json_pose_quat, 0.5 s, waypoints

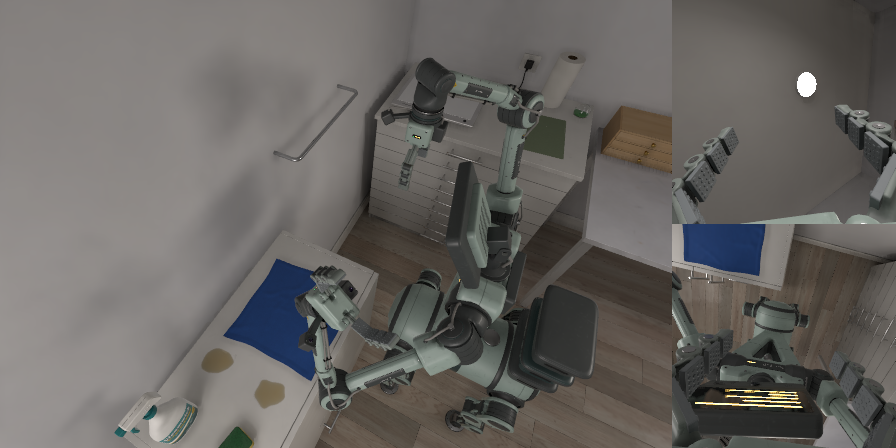R 333 -22 1307, 0 0 -100, 0 -100 0, 116. L 265 404 1432, -55 19 82, -80 17 -58, 116. Camera 207 594 1901, 29 -52 -80, -88 -47 -1
{"right": {"position": [0.333, -0.022, 1.307], "rotation": [0.001, -1.000, 0.001, 0.000], "gripper": 0.116}, "left": {"position": [0.265, 0.404, 1.432], "rotation": [0.748, -0.256, -0.164, 0.590], "gripper": 0.116}}

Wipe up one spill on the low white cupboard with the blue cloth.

{"right": {"position": [0.333, -0.023, 1.307]}, "left": {"position": [0.420, 0.380, 1.474], "rotation": [0.749, 0.126, -0.028, 0.650]}}
